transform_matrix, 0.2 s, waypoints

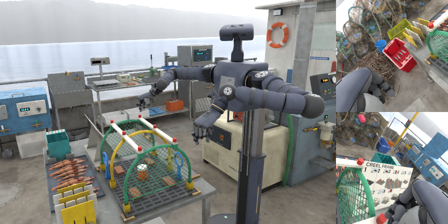R 516 -378 371, 20 -8 -98, 72 -66 20, 0, tips 21 44 80, 18 48 125, 6 44 75, -10 40 66, -22 39 60. L 500 318 412, 0 -1 -100, -100 8 0, 18, tips 15 -23 124, 15 -71 126, 7 -43 74, -10 -41 66, -22 -39 60. Base. Camera 1036 1106 829, -42 -86 -29, -90 44 -3
right matrix: 0.664 0.721 0.198 0.516 0.744 -0.663 -0.081 -0.378 0.073 0.201 -0.977 0.371; gripper: 0.000; thumb: 0.021 0.044 0.080; index: 0.018 0.048 0.125; middle: 0.006 0.044 0.075; ring: -0.010 0.040 0.066; little: -0.022 0.039 0.060
left matrix: -0.080 -0.997 -0.003 0.500 -0.997 0.080 -0.007 0.318 0.007 0.003 -1.000 0.412; gripper: 0.018; thumb: 0.015 -0.023 0.124; index: 0.015 -0.071 0.126; middle: 0.007 -0.043 0.074; ring: -0.010 -0.041 0.066; little: -0.022 -0.039 0.060
base: 0.000 0.000 0.000

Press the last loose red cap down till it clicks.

right matrix: 0.664 0.723 0.193 0.498 0.745 -0.662 -0.081 -0.347 0.069 0.198 -0.978 0.391; thumb: 0.021 0.045 0.081; index: 0.018 0.047 0.124; middle: 0.006 0.043 0.075; ring: -0.010 0.040 0.067; little: -0.022 0.039 0.061
left matrix: -0.080 -0.997 -0.001 0.499 -0.997 0.080 -0.014 0.319 0.014 0.000 -1.000 0.412; index: 0.015 -0.070 0.126; little: -0.021 -0.039 0.060
